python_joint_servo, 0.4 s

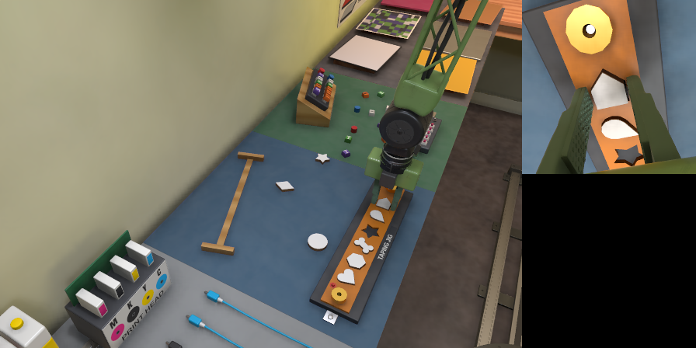R joints 1 30 142 -1 8 90, 552 -8 19, 0 0 -100, -100 0 0, 35. Torso joints 602. Base. Camera 449 750 753, 37 -65 -67, -87 -50 -1
arm.servo_j([0.014, 0.516, 2.484, -0.024, 0.140, 1.577])
arm.gripper.move(0.035)
torso.move(0.602)
base.move(0.000, 0.000, 0.000)

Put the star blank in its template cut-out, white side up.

arm.servo_j([0.042, 0.472, 2.404, -0.012, 0.265, 1.510])
arm.gripper.move(0.051)
